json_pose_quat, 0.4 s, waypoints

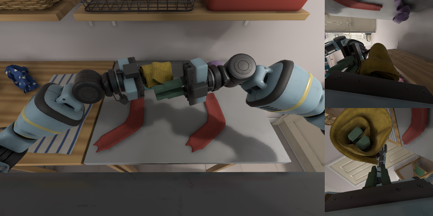R 410 7 214, -22 96 -15, -20 -19 -96, 13. L 493 -4 211, 34 -94 -7, 92 31 24, 3. Base. Head 0 56. Camera 190 0 466, 56 0 -83, 0 -100 0
{"right": {"position": [0.410, 0.007, 0.214], "rotation": [0.636, -0.757, 0.007, 0.152], "gripper": 0.013}, "left": {"position": [0.493, -0.004, 0.211], "rotation": [0.603, 0.490, 0.542, -0.321], "gripper": 0.003}, "base": [0.000, 0.000, 0.000], "head": [-0.002, 0.975]}

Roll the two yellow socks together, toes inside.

{"right": {"position": [0.402, -0.008, 0.215], "rotation": [0.636, -0.757, 0.007, 0.153]}, "left": {"rotation": [0.603, 0.489, 0.542, -0.321], "gripper": 0.000}, "head": [-0.003, 0.972]}
